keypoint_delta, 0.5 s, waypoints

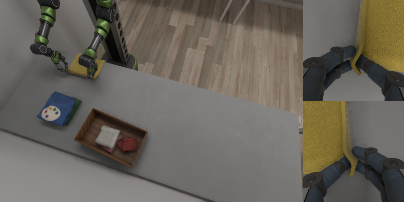R -697 1008 631, 16 91 -38, -26 -33 -91, 0, tips 0 -7 147, 12 6 148, -12 5 148. L -475 1008 565, -34 91 -24, 27 33 90, 0, tips 0 9 146, 12 -5 148, -12 -6 146. Base. Camera 1835, 1 94 34, 100 -1 0

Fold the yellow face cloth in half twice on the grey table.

R486500450502503512502506511t500515493i500488495m500488495 L485500450503503512503505511t500486494i500512494m500507497 B500500500
